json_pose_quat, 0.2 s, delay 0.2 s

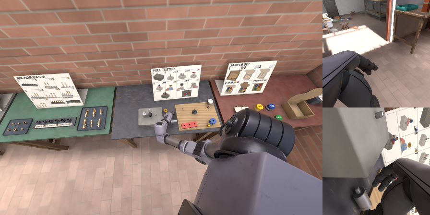R 290 -400 830, -51 -39 -77, 60 -80 1, 47, tips 15 16 125, 23 78 126, 5 78 125, -14 78 122, -35 79 109. L 231 326 981, 50 12 -86, 35 -94 7, 96, tips 15 12 123, 26 -105 124, 5 -106 125, -16 -106 122, -40 -102 103. Base. Head -59 63. Camera 192 -54 1748, 23 -39 -89, -86 -51 0
{"right": {"position": [0.290, -0.400, 0.830], "rotation": [0.110, 0.893, 0.296, -0.321], "gripper": 0.047, "thumb": [0.015, 0.016, 0.125], "index": [0.023, 0.078, 0.126], "middle": [0.005, 0.078, 0.125], "ring": [-0.014, 0.078, 0.122], "little": [-0.035, 0.079, 0.109]}, "left": {"position": [0.231, 0.326, 0.981], "rotation": [0.013, -0.947, -0.180, -0.268], "gripper": 0.096, "thumb": [0.015, 0.012, 0.123], "index": [0.026, -0.105, 0.124], "middle": [0.005, -0.106, 0.125], "ring": [-0.016, -0.106, 0.122], "little": [-0.040, -0.102, 0.103]}, "base": [0.000, 0.000, 0.000], "head": [-1.032, 1.102]}

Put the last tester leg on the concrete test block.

{"right": {"position": [0.291, -0.399, 0.799], "rotation": [0.110, 0.892, 0.300, -0.319], "gripper": 0.040, "thumb": [0.015, 0.021, 0.124], "index": [0.023, 0.075, 0.126], "middle": [0.005, 0.076, 0.125], "ring": [-0.013, 0.074, 0.122], "little": [-0.034, 0.075, 0.109]}, "left": {"position": [0.231, 0.327, 0.981]}, "head": [-1.030, 1.102]}
